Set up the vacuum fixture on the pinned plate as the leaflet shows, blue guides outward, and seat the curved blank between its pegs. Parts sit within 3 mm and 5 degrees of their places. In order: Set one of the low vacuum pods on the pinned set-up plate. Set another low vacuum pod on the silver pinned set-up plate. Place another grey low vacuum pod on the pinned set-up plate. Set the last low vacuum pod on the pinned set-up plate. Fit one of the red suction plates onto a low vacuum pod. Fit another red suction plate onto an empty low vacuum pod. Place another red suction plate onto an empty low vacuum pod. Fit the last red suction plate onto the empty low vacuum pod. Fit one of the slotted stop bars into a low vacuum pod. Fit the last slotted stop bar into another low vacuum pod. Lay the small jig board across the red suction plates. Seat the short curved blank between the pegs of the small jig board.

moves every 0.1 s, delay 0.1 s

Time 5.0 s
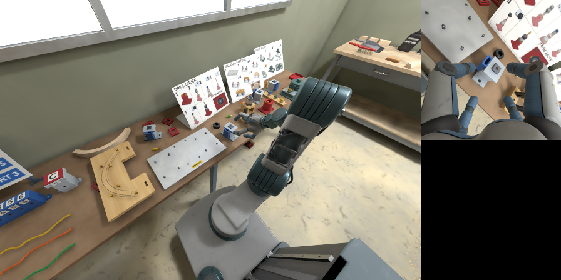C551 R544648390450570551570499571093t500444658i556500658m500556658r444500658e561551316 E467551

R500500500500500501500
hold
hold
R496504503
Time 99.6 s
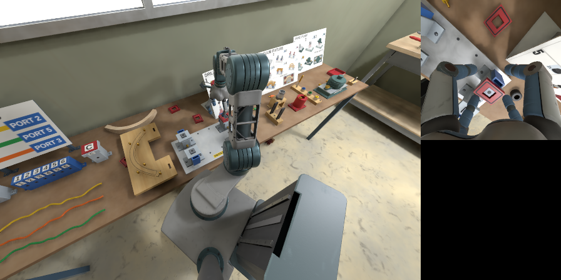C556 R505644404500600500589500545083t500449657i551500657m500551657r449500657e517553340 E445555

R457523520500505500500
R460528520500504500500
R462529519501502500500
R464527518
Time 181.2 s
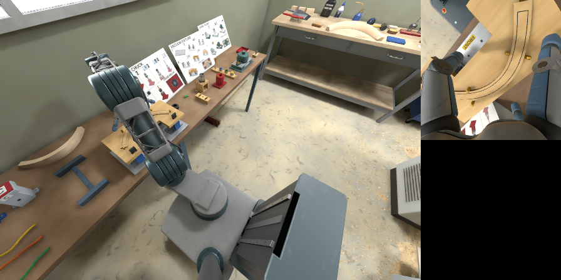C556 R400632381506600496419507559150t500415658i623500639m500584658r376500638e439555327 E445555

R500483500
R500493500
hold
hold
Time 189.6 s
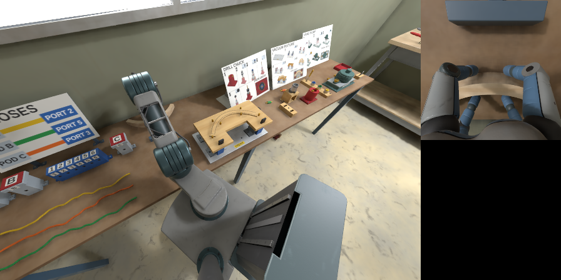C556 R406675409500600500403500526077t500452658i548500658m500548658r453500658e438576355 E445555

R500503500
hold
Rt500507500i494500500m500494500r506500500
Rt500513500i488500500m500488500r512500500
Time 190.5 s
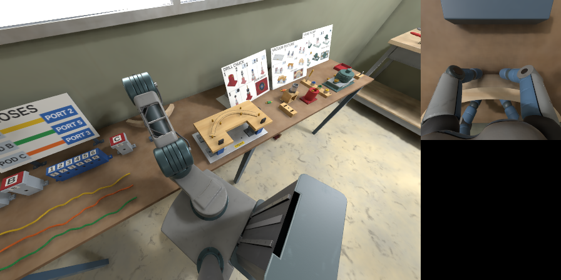C556 R406676409500600500403500526056t500462658i538500658m500536658r464500658e438576355 E445555

Rt500522492i472500488m500474488r526500488
Ri472500488r527500488
Ri471500488m500476490
Rt500521492i471499487m500476490r526499489
Ri470499487
hold
Ri471499487r526499488
Ri471499487r526499488
R500498500i471499487m501477490r526499489
Ri471499487m501477490r526499489
R500498501i471498487m501477490r526498489
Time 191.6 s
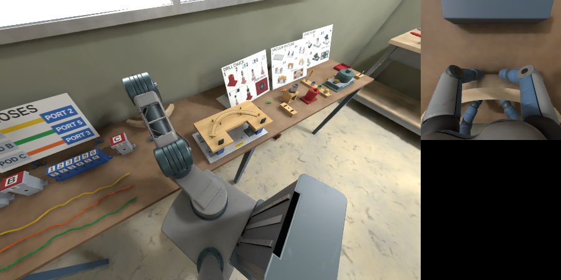C556 R406676409500600500403500526050t500464657i536500657m500533656r466500657e438576355 E445555

Ri471498487m501477490r526498489
R500498500i471498487m501477490r526498489
Ri471498487m501477490r526498489
R500494500i471498487m501477490r526498488
R500487500i471498487m501477490r526498488
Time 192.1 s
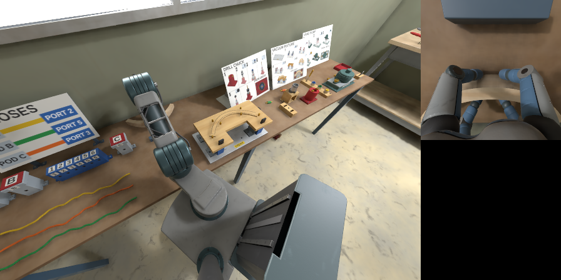C556 R406676409500600500403500526050t500464657i536500657m500533656r466500657e438576355 E445555

R500482500i471497487m501477490r526497489
R500480500i471497487m502477490r526497489
R500485500i471497487m502477490r526497489
Ri471497487m502477490r526497489
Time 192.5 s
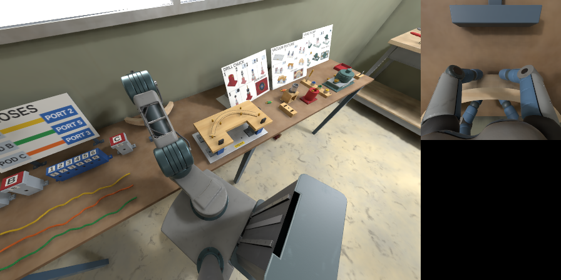C556 R406669410500600500403500526050t500464657i536500657m500533656r466500657e439573353 E445555

R500498500i471497487m502477490r526497489
Ri471497487m502477491r526497489
Ri471497487m502477491r525496489
Ri471496487m502477491r525496489
Rt500520492i471496487m502478490r525496489
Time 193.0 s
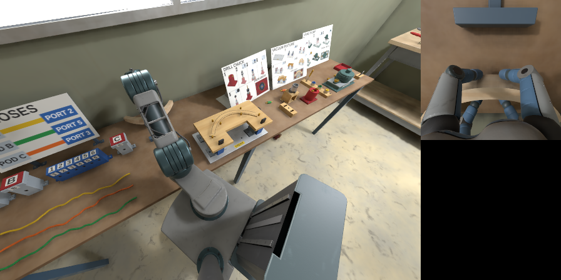C556 R406668410500600500403500526050t500464657i536500657m500533657r466500657e439573353 E445555

R500500500i471496487m502478490r525496489
Ri471496487m502478490r525496489
Ri470496487m502478491r525496489
Ri470496486m502478490r526496488
Ri470496486m502478490r526496488
R501497500i470496487m502478491r525496489
R502487499501502500500i470496486m502478490r525496488
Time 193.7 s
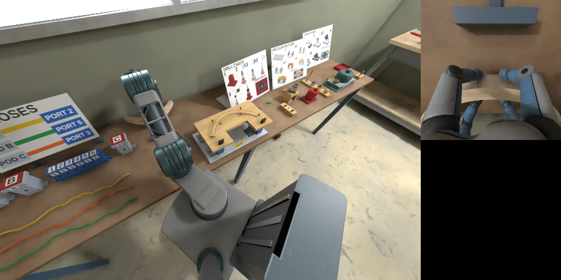C556 R406669410500600500403500526050t500464657i536500657m500533657r466500657e439573353 E445555

R505476499501504500500t500521492i470496486m503478490r525496488
R511469499500510500500i470496486m503478490r525496488
R517469498500515500500i470496486m503478491r525496489
R519473498500518501500i470496486m503478491r525495489
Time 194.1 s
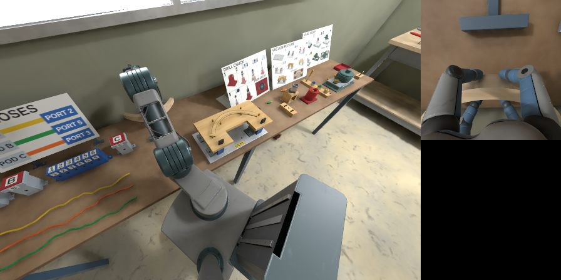C556 R409659409500600500407500536050t500464657i536500657m500533657r466500657e442567350 E445555

R519477497500519501500i470495486m503478491r525495489
R521481498500519500500i470495486m503478491r525495489
R522483498500519500500i470495486m503479491r525495489
R523484498500519500500t500520492i470495486m503479491r525495489
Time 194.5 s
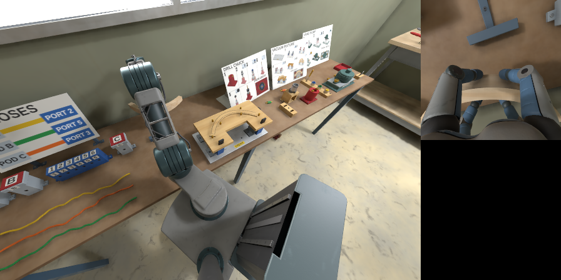C556 R418650408499600500420499561050t500464657i536500657m500533657r466500657e448561345 E445555

R524485497500519500500i470495486m503479491r525495489
R524486497500519500500i470495486m503479491r525495489
R524487497500519500500i470495486m503479491r525495489
R525488498500518500500t500521492i470495486m503479491r525495489
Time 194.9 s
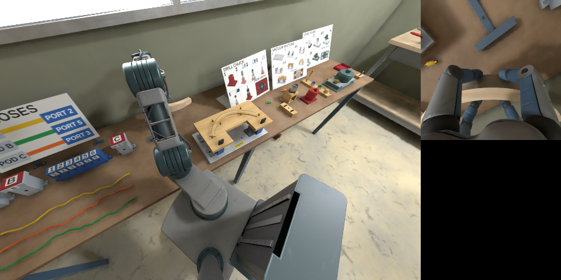C556 R428644407499600500441499581050t500464657i536500657m500533657r466500657e453557342 E445555

R526488498500518500500i470495486m503479491r525495489
R526489497500519499500i469495486m503479491r525495489
R526490497500519499500i470495486m503479491r525495489
R525490497500519500500i470495486m503479491r525494489
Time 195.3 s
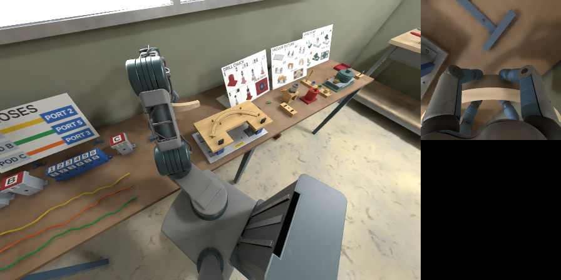C556 R439640406500600500466500594050t500464657i536500657m500533657r466500657e457554338 E445555

R526490498500519500500i470495485m503479491r525494489
R526491497500519500500i470495486m503480492r524494490
R526491497501519499500i470494486m503480492r524494490
R526492497500519499500i470494485m503480491r525494489
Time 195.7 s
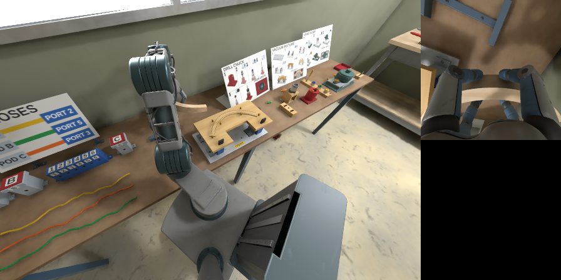C556 R450636405499600500494500600050t500464657i536500657m500533657r466500657e462552335 E445555

R526491497500519500500i470494485m503480491r525494489
R527492497500519500500i470494486m504480492r525494490e505498494
R527491497500518499500i469494486m504480492r525494489
R525491497500518499500i469494486m504479492r525494489
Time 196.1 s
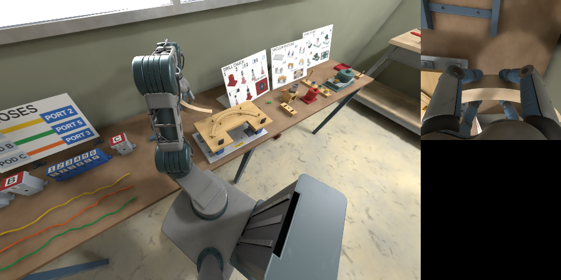C556 R461633403500600500523500597050t500464657i536500657m500533657r466500657e464551333 E445555

R526492498501519499500i469494486m504479492r525494489
R527492497500519500500i469494486m504479492r525494489
R526491496500519500500i469494486m504480492r525494489
R526491497500519499500i469494486m504480492r525494489
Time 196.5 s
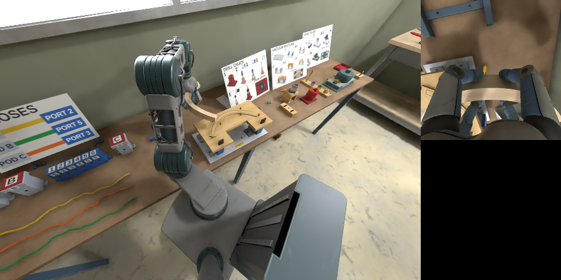C556 R473630402500600501549500587050t500464657i536500657m500533657r466500657e468550331 E445555

R526491497500519499500i469494486m504480492r525494489
R526490497500519499500i469494486m504480492r525493489
R526490498501519500500i469494486m504480492r524493489
R526490498501519500500i470494486m504480492r524493489
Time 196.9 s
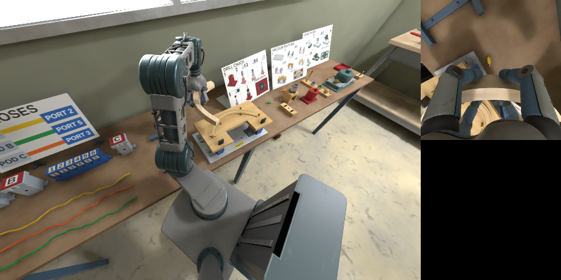C556 R484626401501600501572499570050t500464657i536500657m500533657r466500657e471550330 E445555

R526490497500519499500i470494486m504480492r524493489
R526491497500519499500i469493486m504480492r524493489
R526491497500519500500i469493485m504481492r524493489
R526491497500519500500i469493485m504481492r524493489
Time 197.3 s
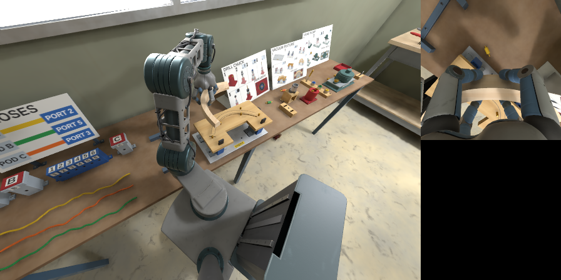C556 R495623400501600501589499546050t500464657i536500657m500533657r466500657e475549330 E445555

R526492497501518499500i469493485m504481492r524493489
R526494497501518499500i469493485m504481492r524493489
R527495497500519500500i469493485m504481492r524493489
R527498497499519500500i469493485m504481492r524493489
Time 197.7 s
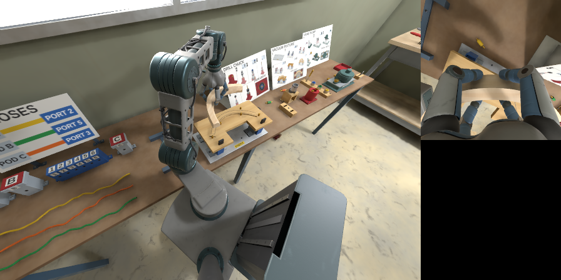C556 R506620398501600502598498520050t500464657i536500657m500533657r466500657e479549331 E445555

R527502497499519500500i469493485m504481492r524493489
R524508497500519499500i469493485m504481492r524493489
R522515498500519499500i469493485m504481492r524493489
R518526498499517500500i469493485m504481492r524492489
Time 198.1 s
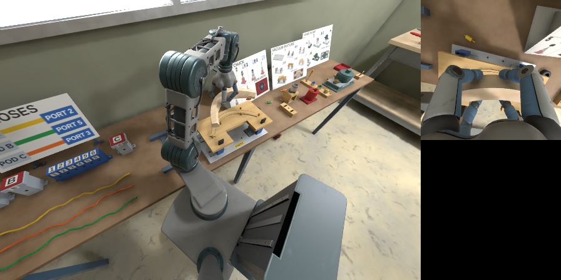C556 R517622397502600501600499491050t500464657i536500657m500533657r466500657e483550334 E445555

R513533499499514500500i469493485m504481492r524492489
R507531499500508499500i469493485m504481492r524492489
R502524499500503499500i469493485m504481492r524492489
R499512499i469493485m505482492r524492489
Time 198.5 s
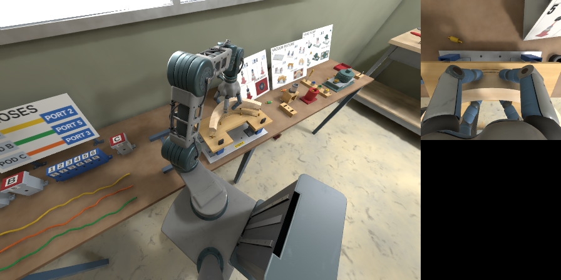C556 R522636396502600500597498474050t500464657i536500657m500533657r466500657e485552337 E445555

Ri469492486m505482493r524492490
R500499500i469492486m505482493r524492490
Ri469492485m505482492r524492489
R500499500500500500500i469492485m505482492r524492489
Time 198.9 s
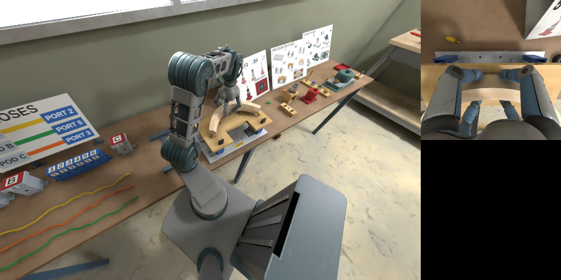C556 R522638397502600500597498474050t500464657i536500657m500533657r466500657e486552337 E445555

R500502499i469492485m505482493r524492489
R500505498i469492485m505482493r524492489
R500506499499500500500i468492485m505482493r524492489
R500506499i468492485m505482493r524492489
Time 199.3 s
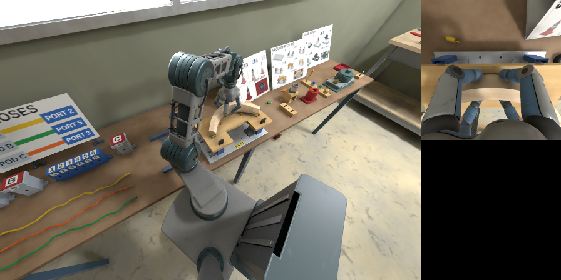C556 R522640396501600500597499474050t500464657i536500657m500533656r466500657e486553338 E445555

R500506500i469492485m505482493r524492489
R500506500i469492485m505482493r524492489
R500504500i469492485m505482493r524492489
Ri468492485m505482493r524491489
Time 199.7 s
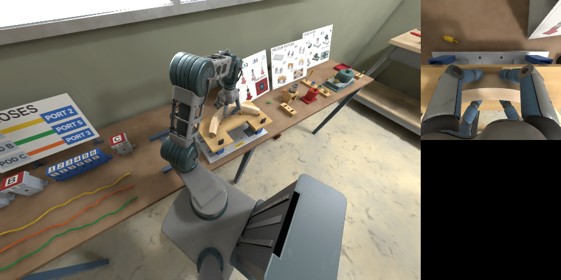C556 R522643396501600499597499474050t500465657i536500657m500533657r466500657e486553338 E445555

Ri467492484m505482493r524491489
R500500500500500500500i468492484m505482493r524491489
Ri468492485m505482493r524491489
Ri468492485m505482493r524491489
R500501500t500516494i475494489m503486495r519493492
R500500500t500505498i491498497m501495498r506498498
Rt500499500i501500500m500501500r499500500
Rt500497500i503500500m500503500r497500500
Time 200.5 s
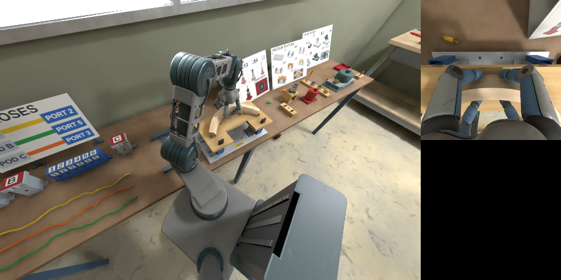C556 R522642396501600499597499474052t500463657i537500657m500534657r465500657e486553339 E445555

Rt500495500i505500500m500505500r495500500
Rt500489500i511500500m500513500r487500500
Rt500489500i512500500m500515500r486500500
Rt500494500i506500500
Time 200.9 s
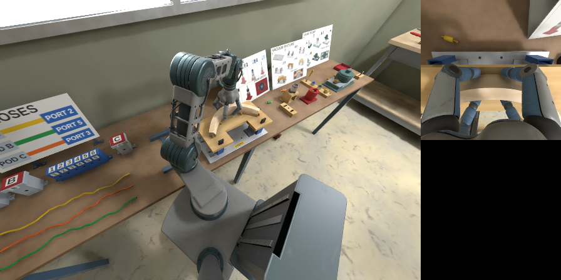C556 R522643396501600499597499474072t500453657i546500657m500545657r455500657e486553338 E445555

R500494500t500499500i501500500m500504500r497500500
R500485500m500499500
R500476499r502500500
R499467498
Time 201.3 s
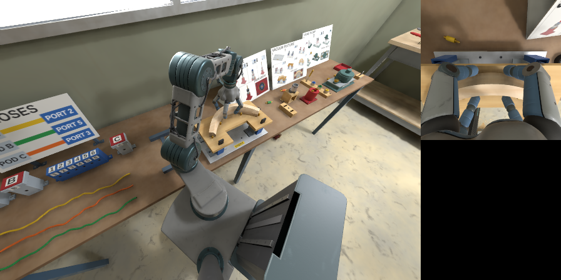C556 R522637396501600499597499474078t500452657i548500657m500548657r451500657e486552337 E445555

R498464491
R496465481
R494468472
R493471468
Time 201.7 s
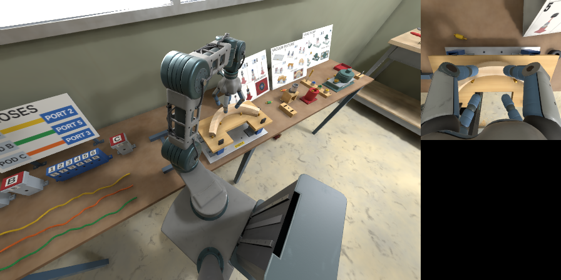C556 R521622389501600500597499474077t500452657i548500657m500548657r452500657e481549329 E445555

R494476471
R495483478
R497490487
R499496495
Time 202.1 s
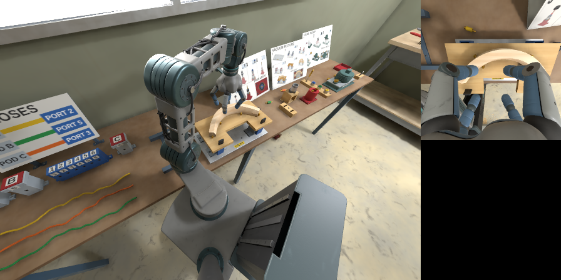C556 R518614379501600500597499474077t500452657i548500657m500548657r452500657e476547321 E445555

R500499499
hold
hold
hold
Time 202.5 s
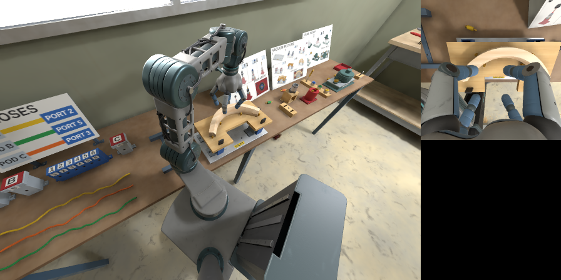C556 R518614379501600499597499474077t500452657i548500657m500548657r452500657e476547321 E445555

hold
hold
hold
hold
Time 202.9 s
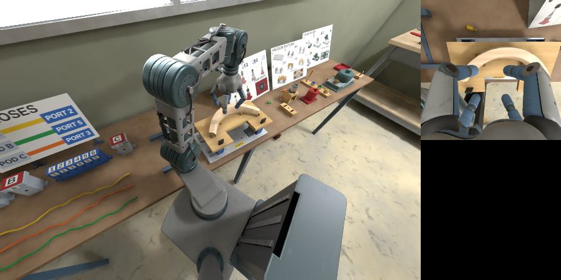C556 R518614379501600499597499474077t500452657i548500657m500548657r452500657e476547321 E445555

hold
hold
hold
hold
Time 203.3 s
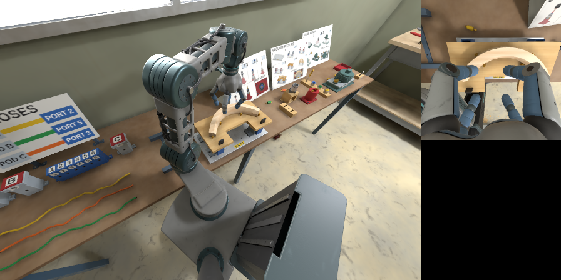C556 R518614379501600499597499474077t500452657i548500657m500548657r452500657e476547321 E445555

done
